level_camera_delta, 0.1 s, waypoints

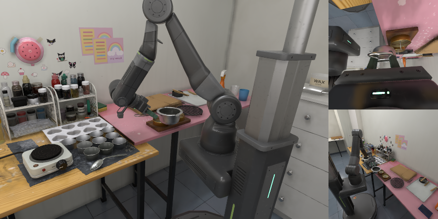R -35 400 959, 66 64 38, -54 5 84, 31. Base. Camera 1292, 2 36 93, 100 -5 0

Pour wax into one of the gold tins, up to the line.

R499501501500498500469 B499500501
